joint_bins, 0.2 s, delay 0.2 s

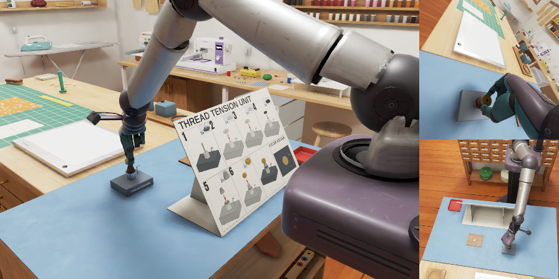R joints -12 66 -14 71 -31 16 65, 726 -1 95, -1 0 -100, 89 -46 -1, 11, tips 16 28 124, 15 64 125, 7 43 64, -10 41 58, -21 40 52. Torso joints 854. Base. Camera -49 540 546, 60 -70 -39, -76 -65 -1

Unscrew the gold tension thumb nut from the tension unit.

179 147 202 119 123 146 32 0 128 128 128 128 128 128 128 128 128 128 128 128 128 128 128 128 128 128 128
